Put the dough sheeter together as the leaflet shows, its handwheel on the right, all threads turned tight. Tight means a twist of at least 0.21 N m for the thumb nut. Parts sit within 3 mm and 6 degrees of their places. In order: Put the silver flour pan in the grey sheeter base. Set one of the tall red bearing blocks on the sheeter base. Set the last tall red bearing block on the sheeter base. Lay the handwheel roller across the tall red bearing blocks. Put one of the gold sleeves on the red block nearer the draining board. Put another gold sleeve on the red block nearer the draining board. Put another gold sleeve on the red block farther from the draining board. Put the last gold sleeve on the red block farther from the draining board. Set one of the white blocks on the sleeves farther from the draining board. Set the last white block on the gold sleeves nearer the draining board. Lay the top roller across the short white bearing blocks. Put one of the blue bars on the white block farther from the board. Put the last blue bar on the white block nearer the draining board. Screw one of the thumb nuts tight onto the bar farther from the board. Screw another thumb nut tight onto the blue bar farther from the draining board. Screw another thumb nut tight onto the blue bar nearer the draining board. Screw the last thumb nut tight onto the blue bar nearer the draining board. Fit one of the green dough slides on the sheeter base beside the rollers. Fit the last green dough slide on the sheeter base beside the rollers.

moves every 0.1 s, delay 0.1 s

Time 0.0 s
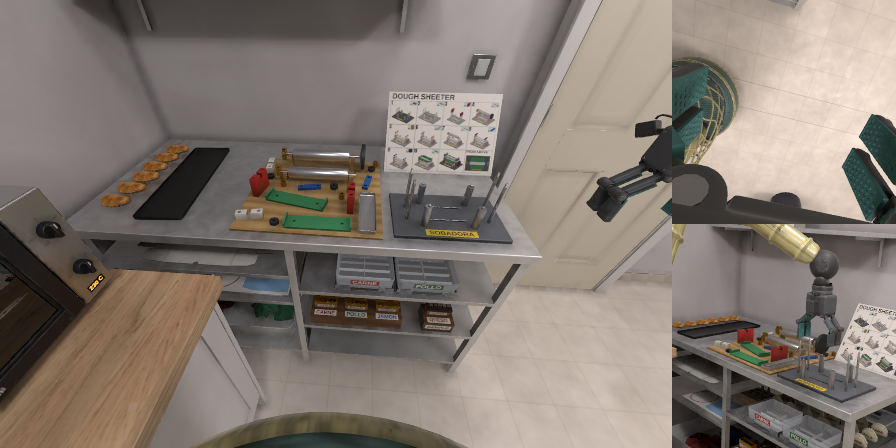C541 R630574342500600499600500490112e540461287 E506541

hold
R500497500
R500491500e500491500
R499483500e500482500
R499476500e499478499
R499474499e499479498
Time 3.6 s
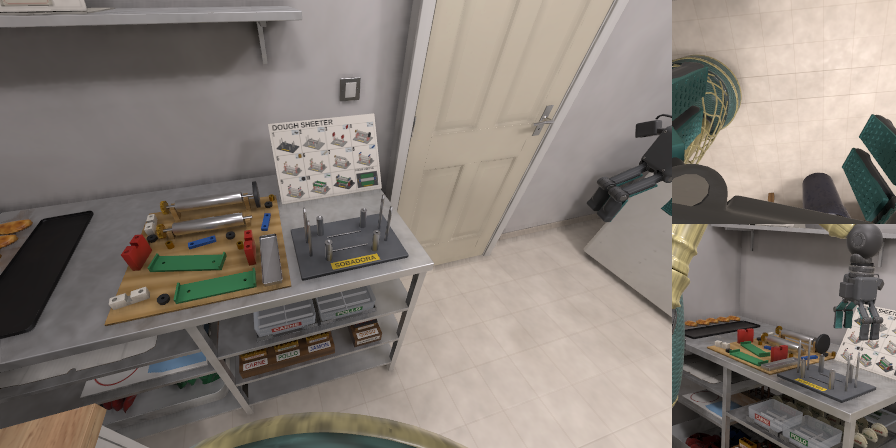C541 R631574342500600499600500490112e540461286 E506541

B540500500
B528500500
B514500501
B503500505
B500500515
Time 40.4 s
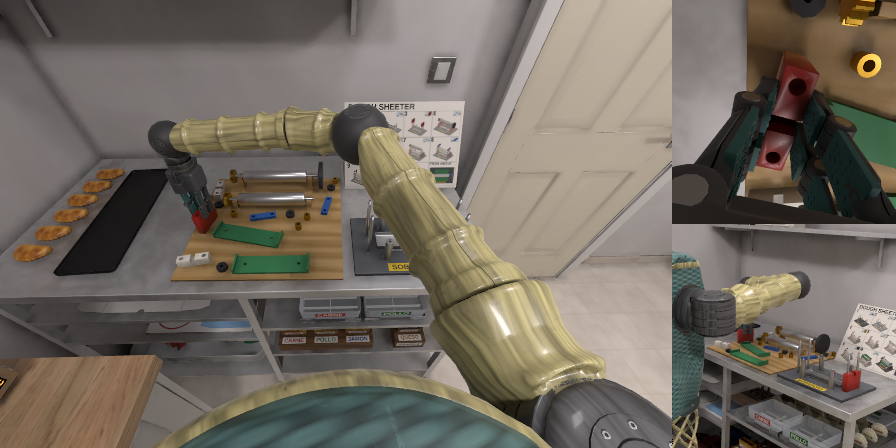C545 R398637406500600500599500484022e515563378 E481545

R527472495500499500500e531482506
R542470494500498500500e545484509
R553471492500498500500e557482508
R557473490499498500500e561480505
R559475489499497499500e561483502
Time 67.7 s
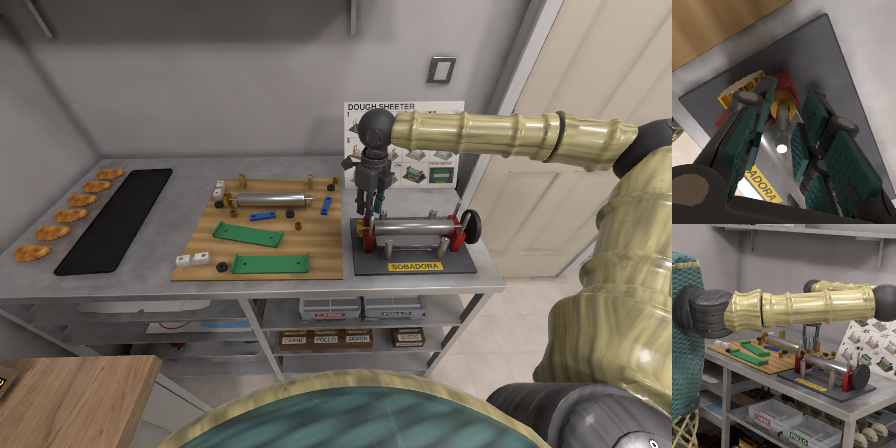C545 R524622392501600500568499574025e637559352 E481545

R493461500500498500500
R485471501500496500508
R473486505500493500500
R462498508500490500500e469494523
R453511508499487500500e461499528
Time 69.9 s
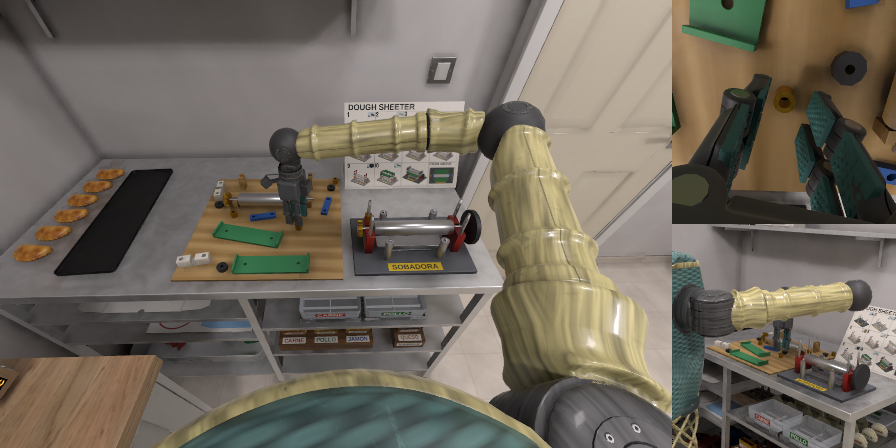C545 R471641402500600500523500597033e588564379 E481545

hold
hold
R499507500501500499500
R499515500501499499500
R500517499
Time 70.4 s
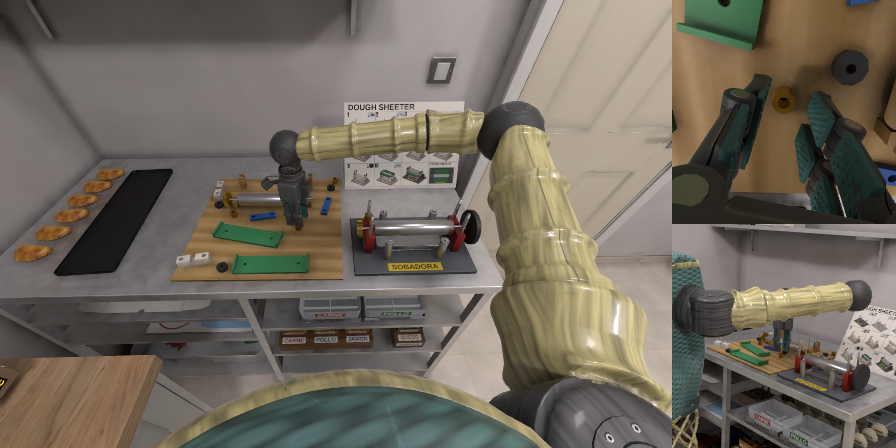C545 R471645402500600500522499598033e587564379 E481545

R500514499500500500476e499510501
R500508500e501506500
Re500501500
hold
R500499499
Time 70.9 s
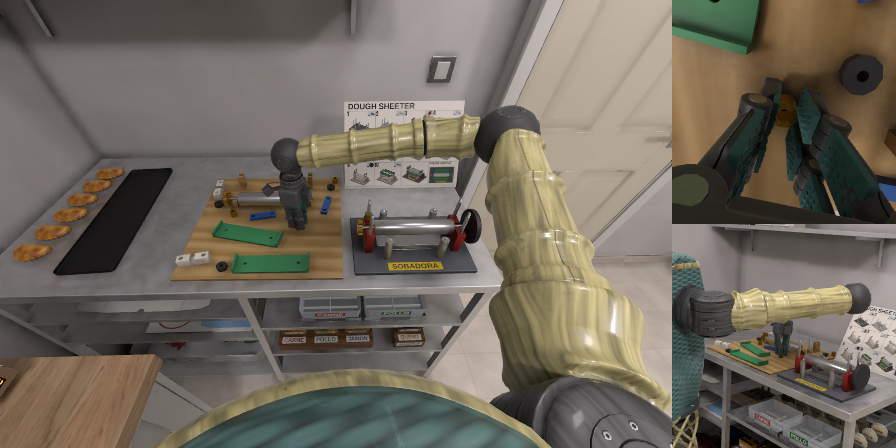C545 R471648402500600500522499598016e587566380 E481545

R500493499
R502484499500499500500
R508474496500495500500e511490496
R517468491500490500500e522487492
R529463486500484500500e531486488
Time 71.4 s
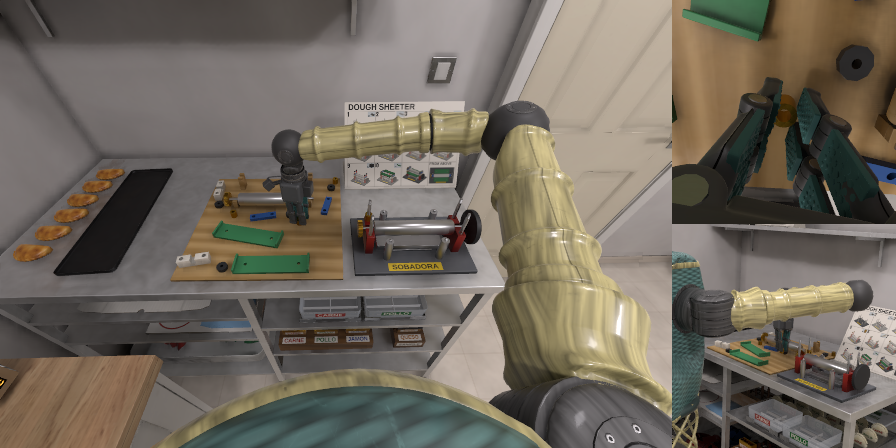C545 R475638400500600501514499599016e592562378 E481545

R537459483499479500500e541484483
R542460480499476500500e543486480
R545462479499474499500e546489477
R547464478499473499500e547491474
R548466477499473499500e546494472
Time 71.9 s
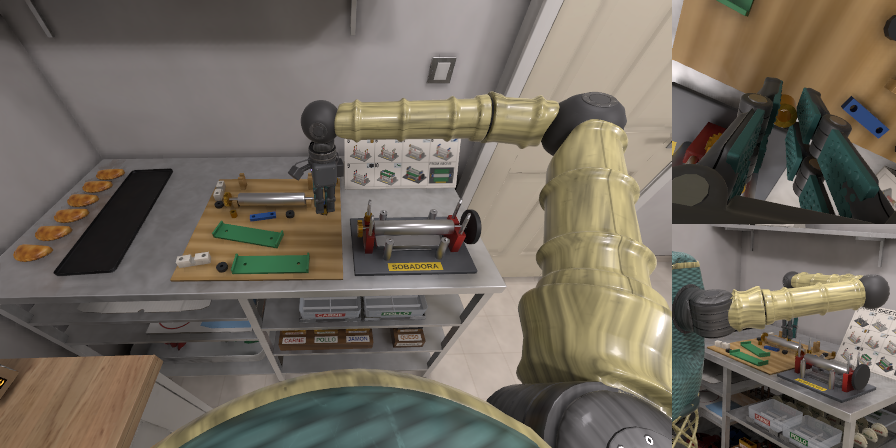C545 R498617389500600501469499595016e617555366 E481545

R549469477499473499500e545497470
R547474478499473499500e544501469
R541484481499476499500
R532493484499481499500
R520503490499488499500
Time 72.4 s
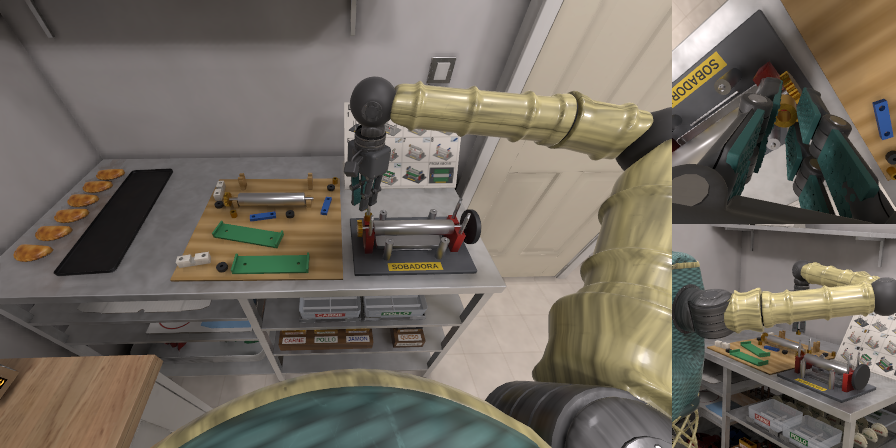C545 R522606378500600501431500572016e638556350 E481545

R510509495500494500500
R503507498500497500500
hold
hold
hold
hold
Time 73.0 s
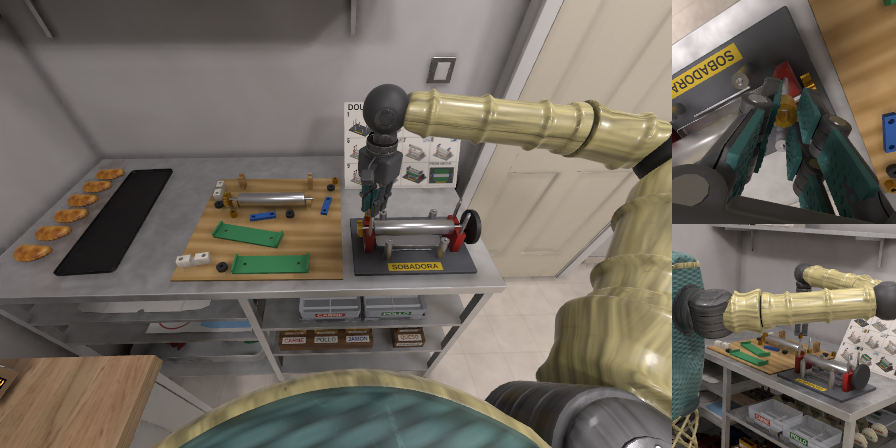C545 R525609377500600501426500568016e641557348 E481545

R500501500
R500503500
R500504500501500500500
R499504500
R499504500
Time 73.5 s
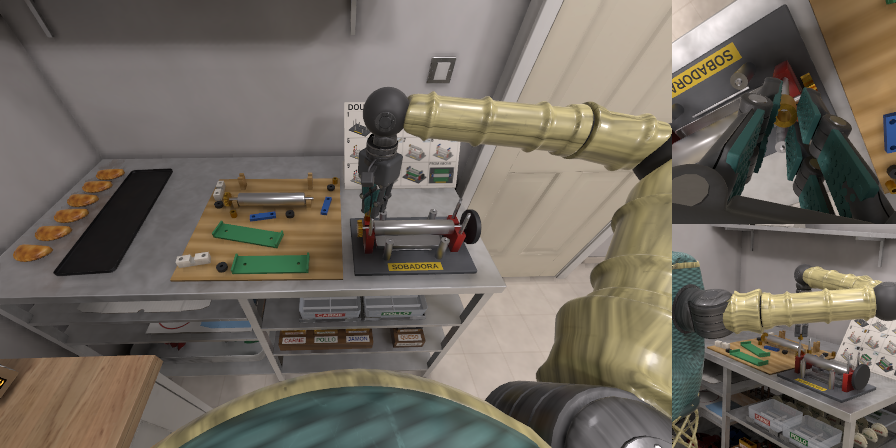C545 R525610377500600501426499568016e641558348 E481545

R500505500
R500505500
R500504500
R500504499
R499504499
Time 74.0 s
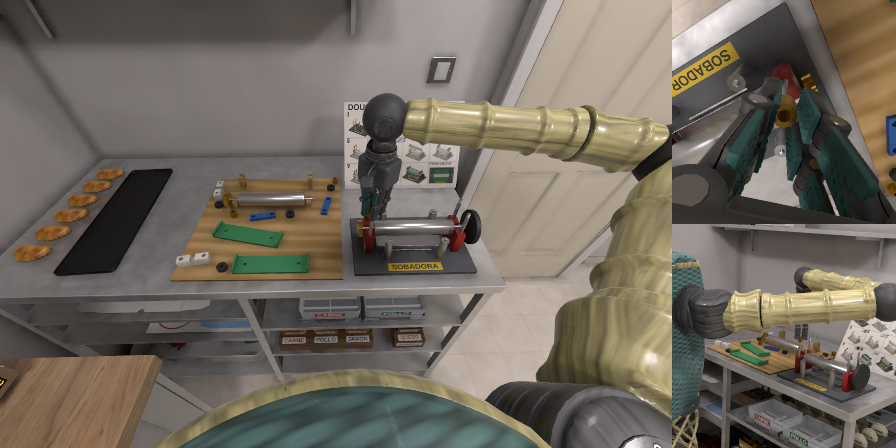C545 R525613377500600501426499568016e641558348 E481545

R499504500
R499504500
R500503500
hold
R500500500
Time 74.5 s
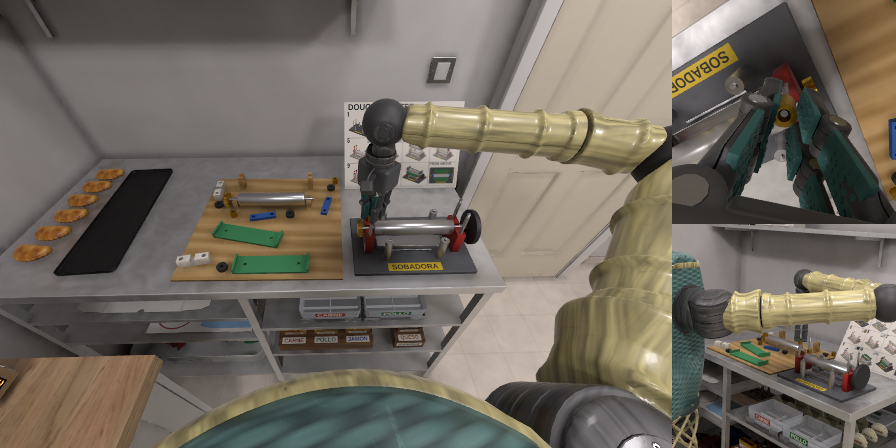C545 R525615377500600501426499568016e641559348 E481545

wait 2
R500508500
R500516500
R500525500e499512502
R500530500
R500524500
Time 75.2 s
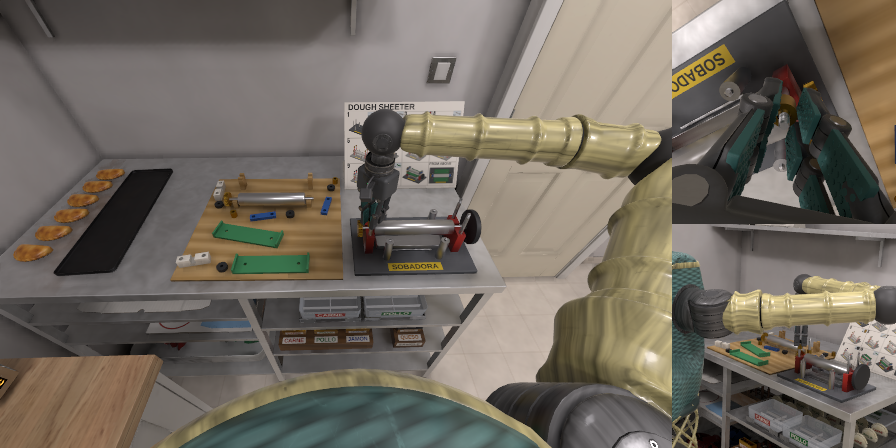C545 R525623377501600501426500568016e641563349 E481545

R500513500500500500510
R500505500500500500509
hold
hold
hold
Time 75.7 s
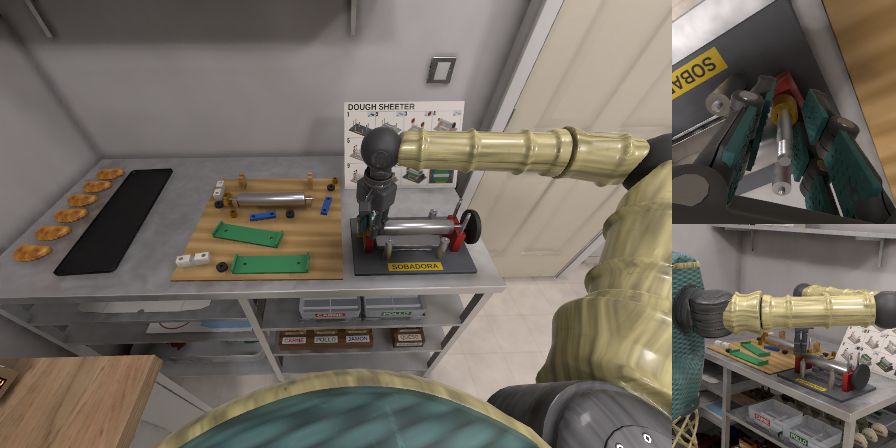C545 R525629377500600501426500568025e641564349 E481545

R499500499
hold
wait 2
R499491500
R499480500
R499467499
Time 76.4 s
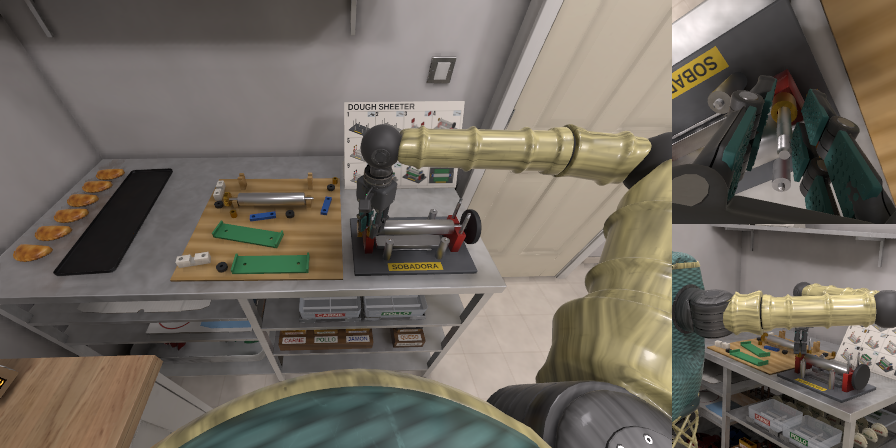C545 R525625377500600501426500568025e641562348 E481545

R497459500500501500500e498488500
R489464503500504500500e490488507
R478476508500508500508e480489516
R462487514499513500500
R449494518499518499500
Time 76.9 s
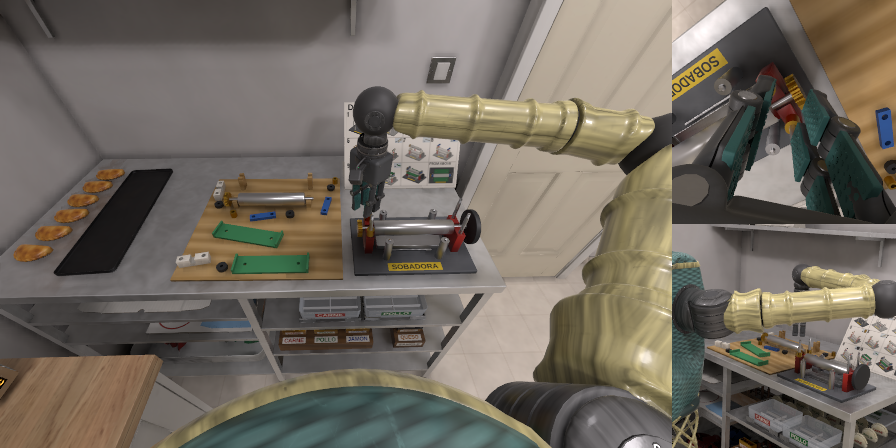C545 R515609381500600501435499576033e632555355 E481545

R442500519500520499500e445488536
R440505520501521500500e444493533
R441509520501521501500e445495529
R441511520500521501500e442498527
R441513520500521500500e442499524
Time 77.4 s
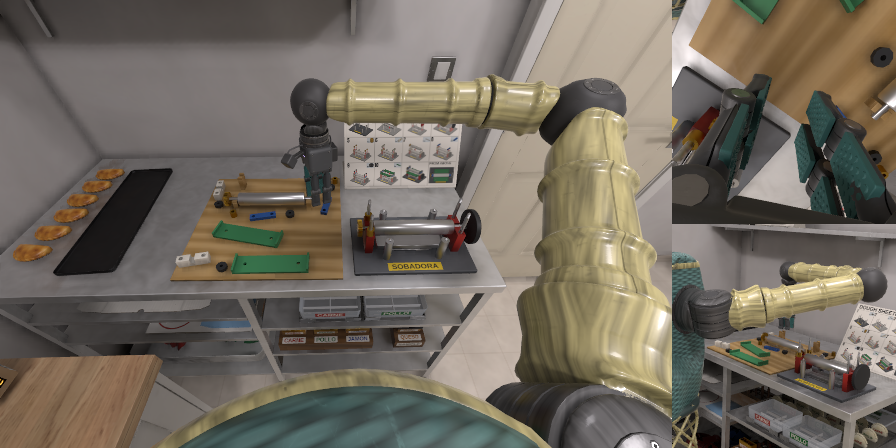C545 R483612392501600500469500595033e601551372 E481545

R441515520501521500500e443500520
R442517520501521501500e443504517
R442517520501521501500e444505514
R443518520501520501500e441508512
R443521519501520501500e443510509
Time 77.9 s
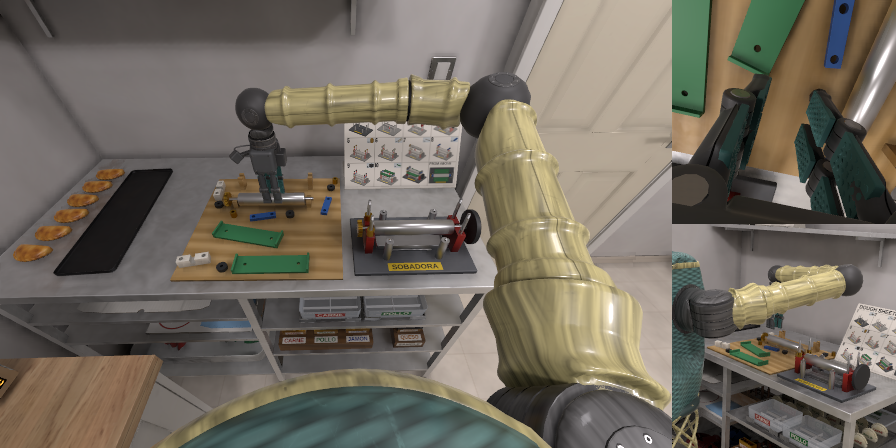C545 R451621403501600499509501600033e568553381 E481545

R444523519501520501500e443512506
R446524519501520500500e443513503
R451526518501518500500e447517501
R457526516502515501500e455516499
R471524510502511501500e471513498
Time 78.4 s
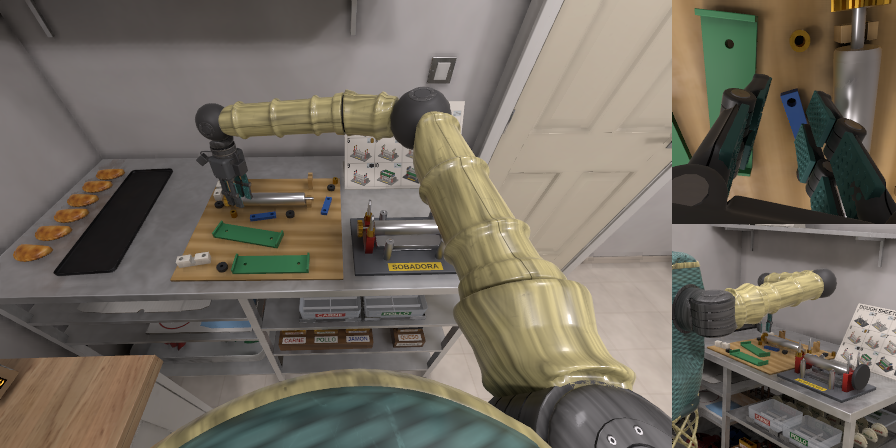C545 R423634412501600499542500591033e538560383 E481545

R486517506501506501500e485509499
R496509503e496505500
R499503501e501502500
hold
hold
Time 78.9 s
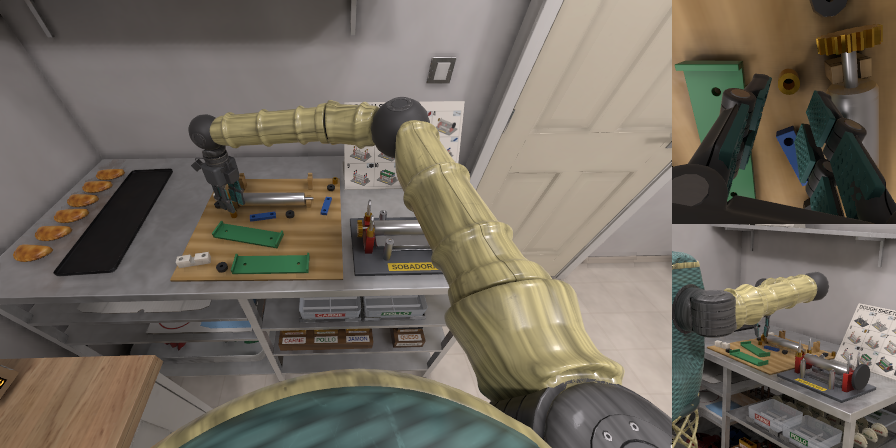C545 R419639414500600500547500588033e534563383 E481545

R500505500
R500511500
R500519500
R500522500501499500500e498512501
R500519499e499513501
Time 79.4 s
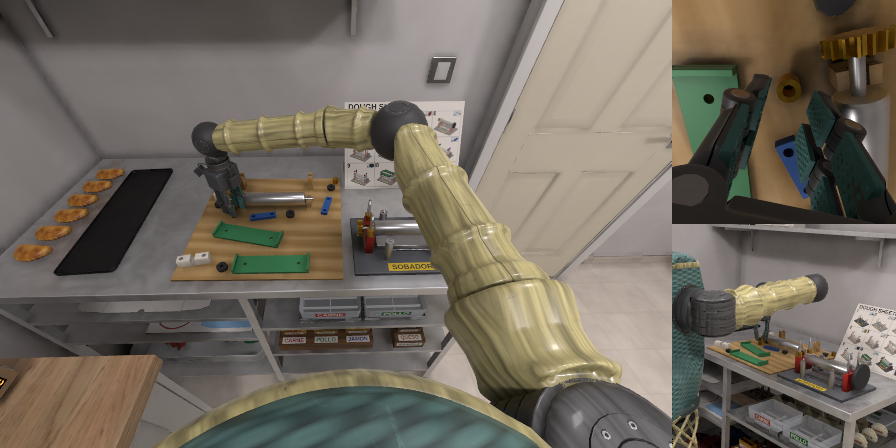C545 R419646414500600500546500589033e533567383 E481545

R500512499501500500478
R500505500
hold
hold
R500499499
R500494499
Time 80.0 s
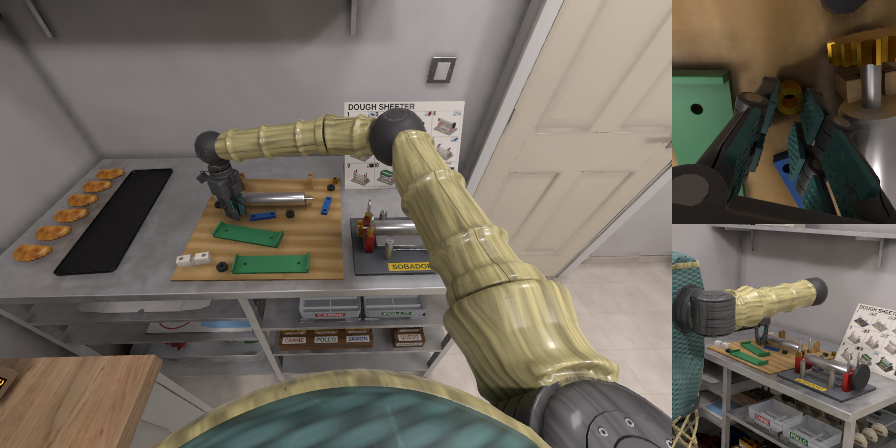C545 R419649414500600501546499589020e533568383 E481545

R501488500
R506480499500501500500
R512474497499502500500e514486501
R524471494499504500500e526486502
R536472492500507500500e540482501
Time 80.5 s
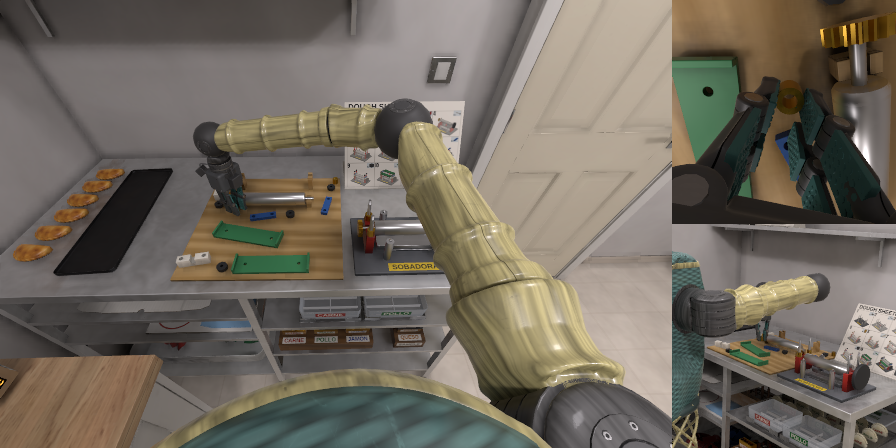C545 R423640413500600501548499587020e540562383 E481545

R548472489500509500500e550481500
R555473487499510499500e555483498
R558475486499510499500e558484495
R560477486499511499500e560484491
R561479486499511500500e561487488
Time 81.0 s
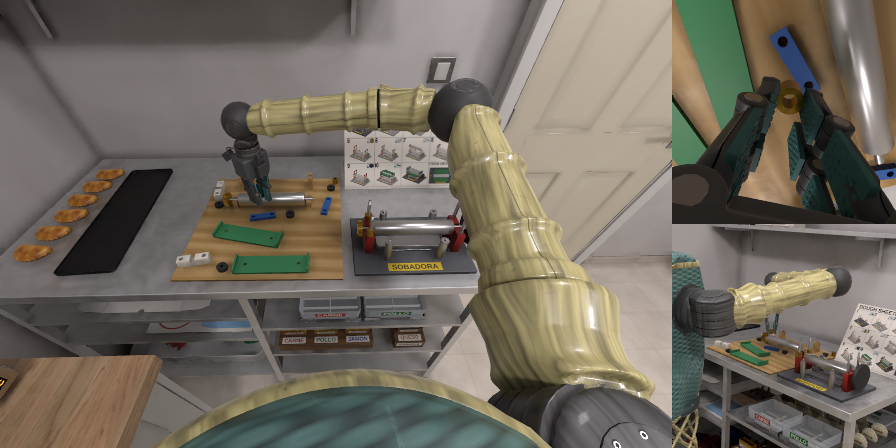C545 R451626407500600502563499578020e571552381 E481545

R561479485499511500500e561490485
R562481485499511499500e560492482
R562482486499511499500e558494479
R561483486499511499500e558496476
R562483485499511499500e557498473
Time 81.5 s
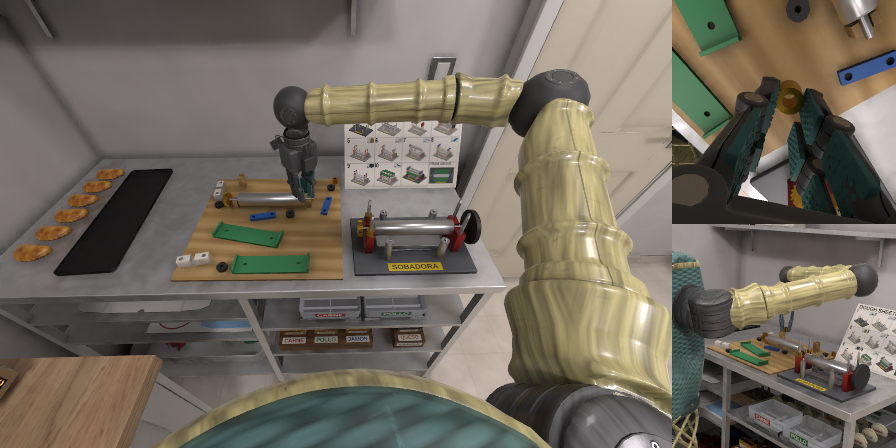C545 R485615399500600502578499563020e605548370 E481545

R563484485499511499500e558500469
R563486485499511499500e557503466
R562487485499512500500e555506463
R563488485499512500500e553509460
R563488485499511499500e551513458
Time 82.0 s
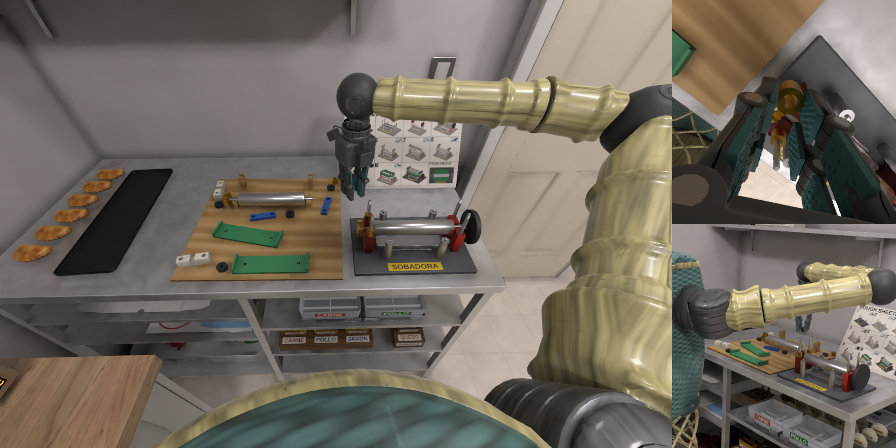C545 R519607391499600501590500545020e637551350 E481545

R563489485499511499500e548516456
R563491485499511499500e546517453
R564493485499512499500e543521451
R564495485499512499500e539524450
R564497485500511499500e536528448
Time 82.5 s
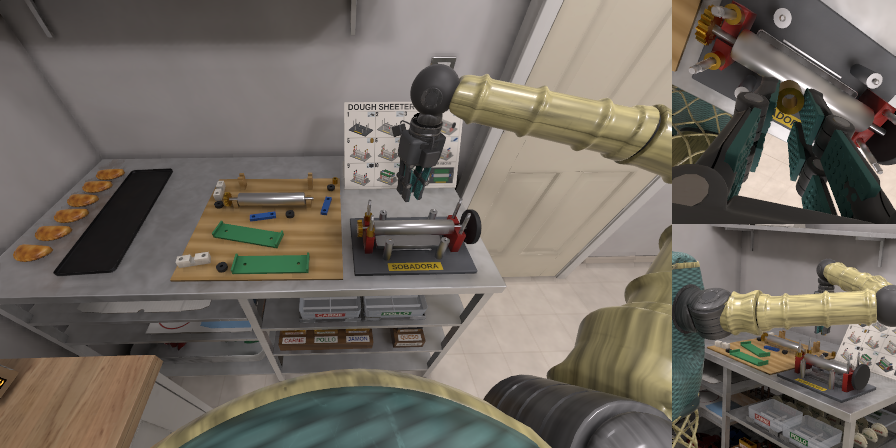C545 R554602383500600500597500524020e662562324 E481545

R561501485500511499500
R556505486499510499500
R545510489499508499500
R533514493500506499500
R520514496500504499500
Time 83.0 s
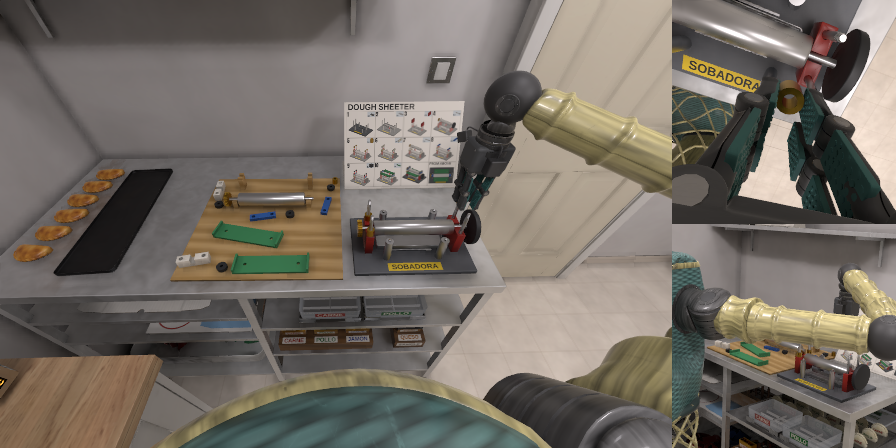C545 R583605376500600500600500507020e674576300 E481545

R509512497500502499500
R502506499
R500501500
hold
hold
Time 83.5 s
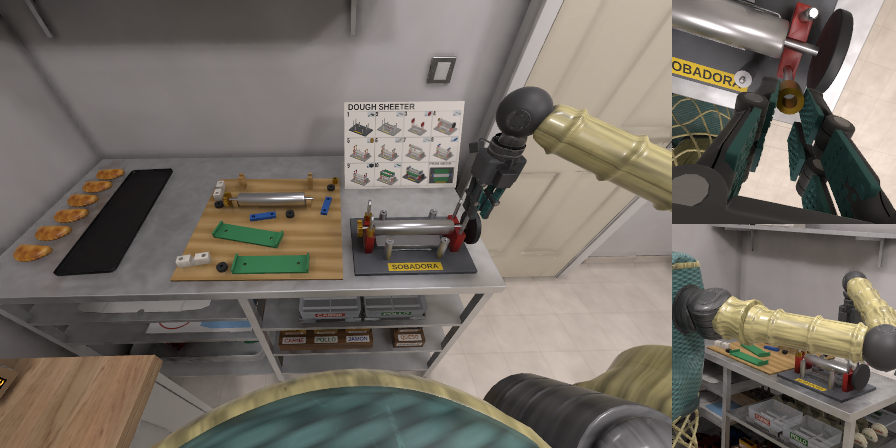C545 R587609375500600500600500504020e675577298 E481545

R500500499
R500502500
R500504500
R500505500
R499505500
R499504500
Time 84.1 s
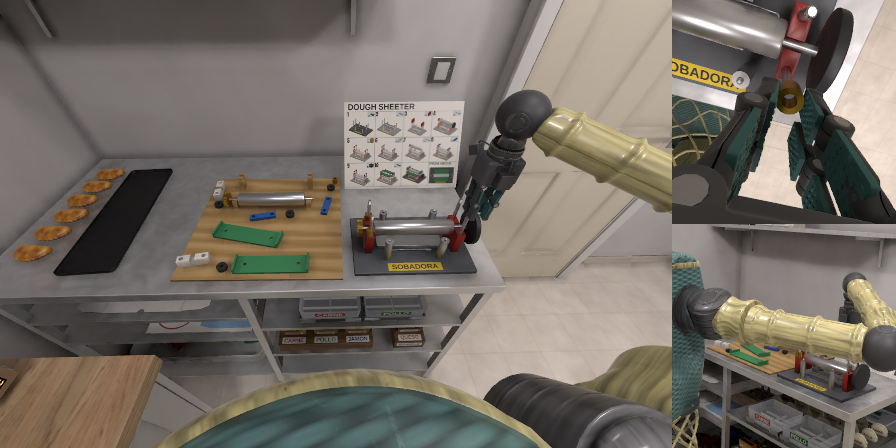C545 R587611376500600500600500504020e675578297 E481545

R499504499
R499504499
R500504500
R500504500
R499504499
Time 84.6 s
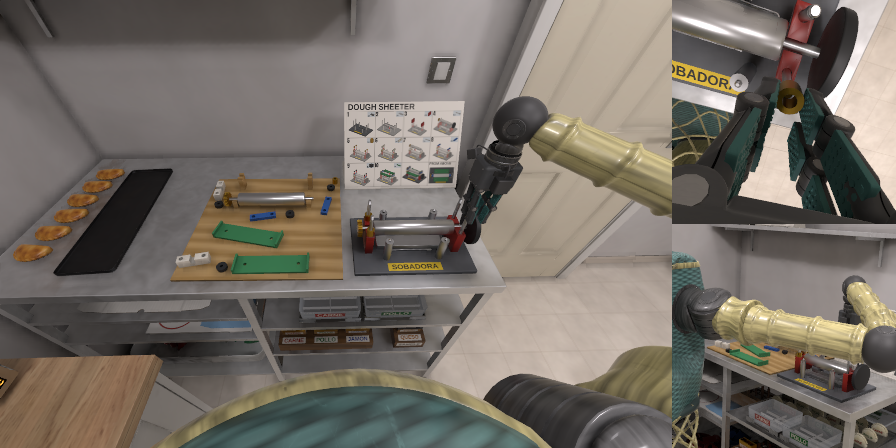C545 R587614376500600500600500504020e675578297 E481545

R499504499
R499504500
hold
R500501500
hold
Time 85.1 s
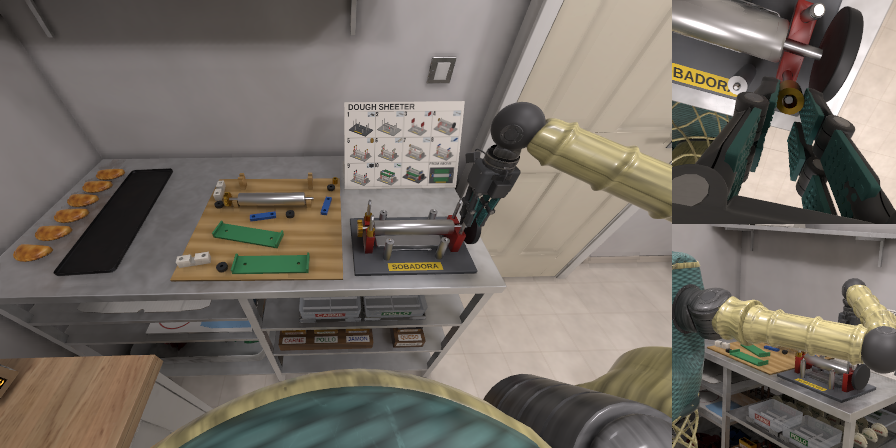C545 R587616376500600500600500504020e676578296 E481545

hold
R500507499
R500516499
R500525499
R501529499
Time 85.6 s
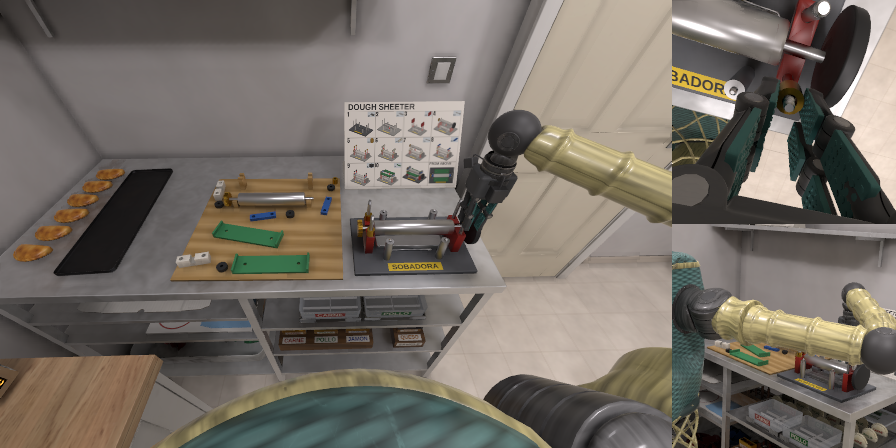C545 R587623376500600500600500504020e676579295 E481545

R501523499
R501513499500500499510
R501506499500500499508
hold
hold
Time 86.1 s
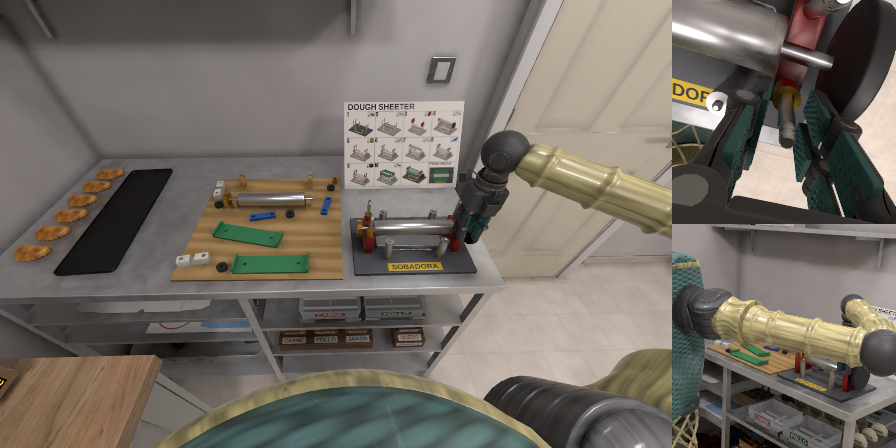C545 R588630375501600500600499504028e676580294 E481545

R498499500
hold
hold
hold
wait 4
R499491499
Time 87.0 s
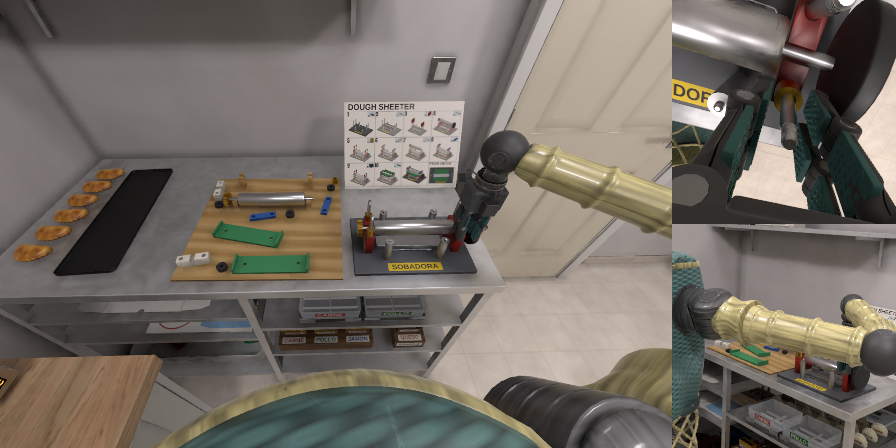C545 R587630376501600500600499504028e676580295 E481545

R499481500
R499469500
R498460501
R493464505500503500500
R487474512500506500500
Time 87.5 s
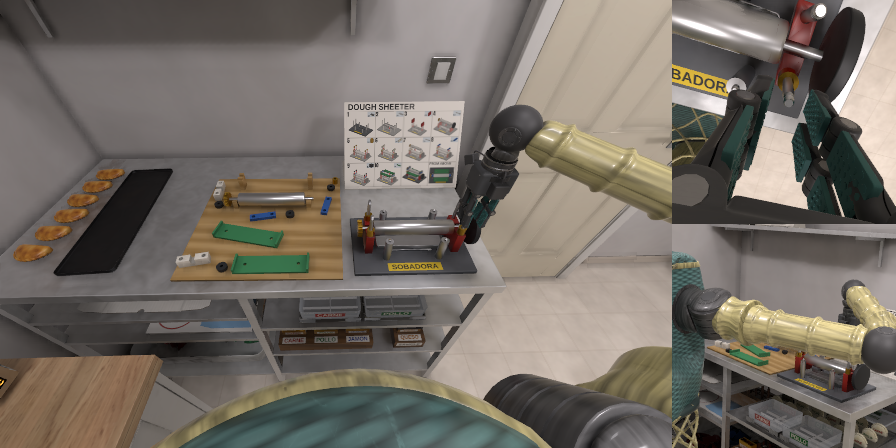C545 R586614377500600501600500503028e675578298 E481545

R476483522500512500500
R466487531499517500500
R459492538499520499500
R455496541500521499500e469473553
R454499542501521500500e467478550
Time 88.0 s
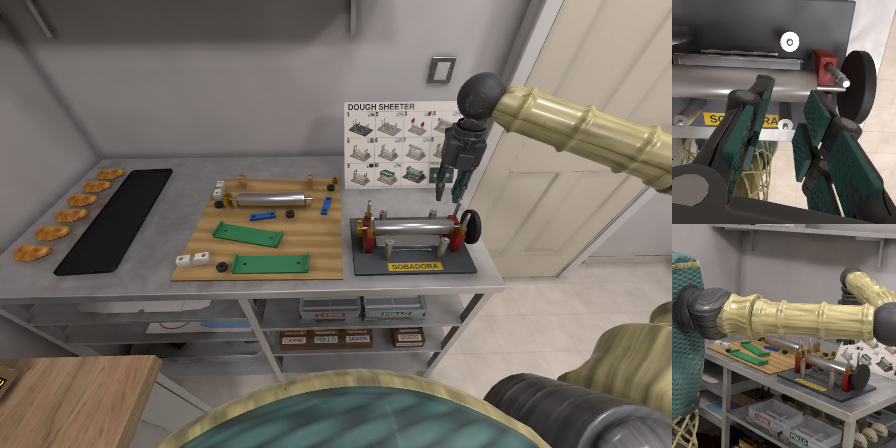C545 R568607394501600499596499471028e663563322 E481545

R455502541501522500500
R456503541501522500500
R455504541501522500500
R455505541501522501500e459488540
R455507542502522501500e458493538
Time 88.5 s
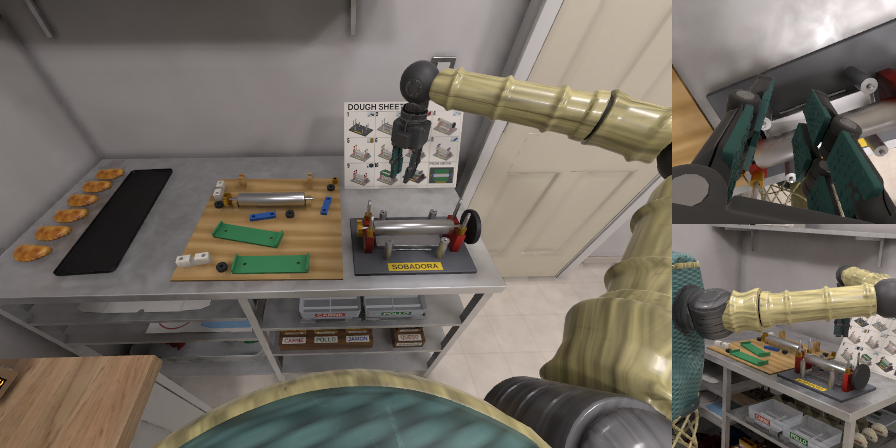C545 R543609417501600499576499435028e641553347 E481545

R456509542502522500500e455491536
R456509541501522500500e453492534
R456510540501521500500e452496532
R456511541501521500500e450498530
R457513541502522500500e449501528
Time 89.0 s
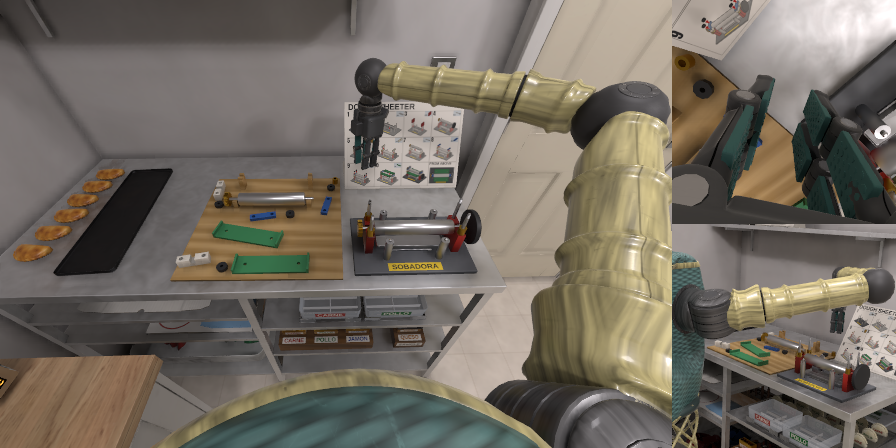C545 R519614439501600498543498410028e613550367 E481545

R457515540502522500500e449505525
R459518539502520500500e447506523
R462521537501519500500e448509520
R470522529501515501500e459512515
R479524520502510501500e473515510
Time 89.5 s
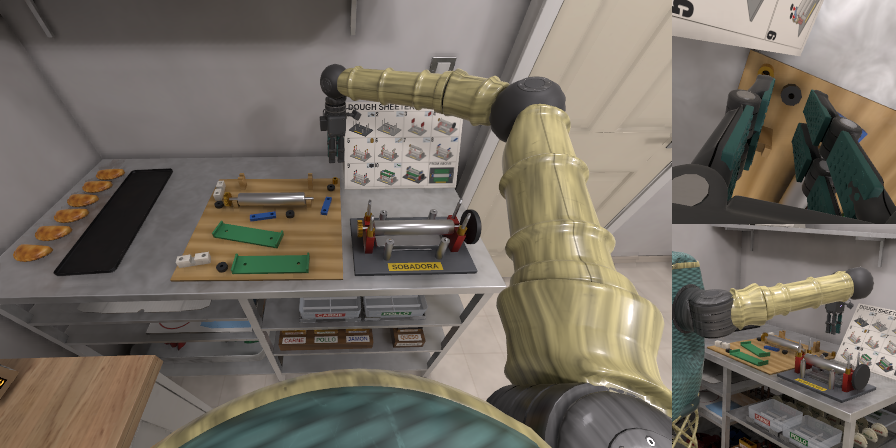C545 R497625459500600498508498400028e585554378 E481545

R491530510502506500500
R498535503
R501531500
R501521500e501510501
R501510500e503509500
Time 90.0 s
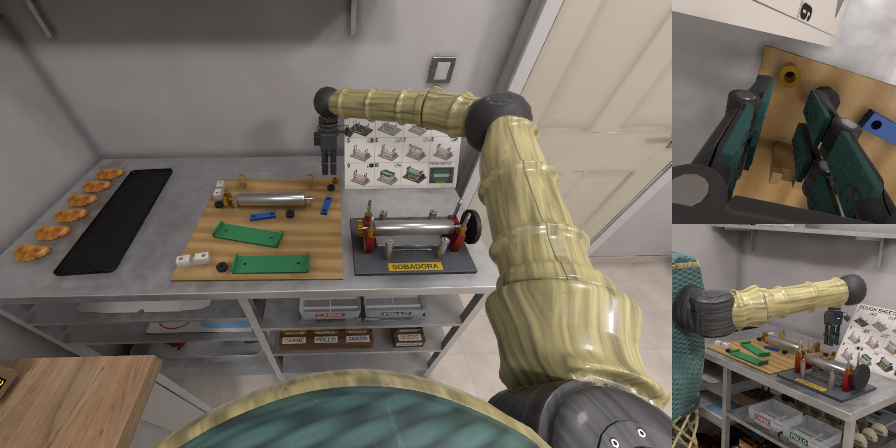C545 R494640462500600500503500400028e580561380 E481545

Re502504500
hold
hold
hold
hold
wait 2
